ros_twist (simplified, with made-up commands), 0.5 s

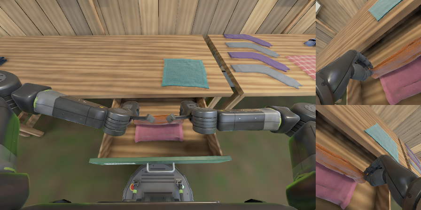R 409 -129 778, 7 0 -100, 100 1 7, 0, tips 16 37 124, 22 52 126, 4 51 126, -12 47 122, -27 49 110. L 407 112 778, 8 0 -100, -100 -1 -8, 2, tips 15 -37 125, 23 -53 125, 4 -53 126, -12 -47 122, -28 -49 110. Base. Head 0 47. Camera 146 0 1262, 56 0 -83, 0 -100 0

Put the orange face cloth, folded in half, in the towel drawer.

right_twist: {linear: {x: -0.054, y: -0.001, z: -0.052}, angular: {x: 0.00, y: -0.02, z: 0.00}}
right_gripper: {position: 0.000}
right_thumb: {thumb_x: 0.000, thumb_y: 0.000, thumb_z: 0.000}
right_index: {index_x: 0.000, index_y: 0.000, index_z: 0.000}
right_middle: {middle_x: 0.000, middle_y: 0.000, middle_z: 0.000}
right_ring: {ring_x: 0.000, ring_y: 0.000, ring_z: 0.000}
right_little: {little_x: 0.000, little_y: 0.000, little_z: 0.000}
left_twist: {linear: {x: -0.054, y: -0.001, z: -0.052}, angular: {x: 0.00, y: -0.02, z: 0.00}}
left_gripper: {position: 0.000}
left_thumb: {thumb_x: 0.000, thumb_y: 0.000, thumb_z: 0.000}
left_index: {index_x: 0.000, index_y: 0.000, index_z: 0.000}
left_middle: {middle_x: 0.000, middle_y: 0.000, middle_z: 0.000}
left_ring: {ring_x: 0.000, ring_y: 0.000, ring_z: 0.000}
left_little: {little_x: 0.000, little_y: 0.000, little_z: 0.000}
cmd_vel: {linear: {x: 0.000, y: 0.000}, angular: {z: 0.000}}
head: {pan: 0.00, tilt: 0.00}
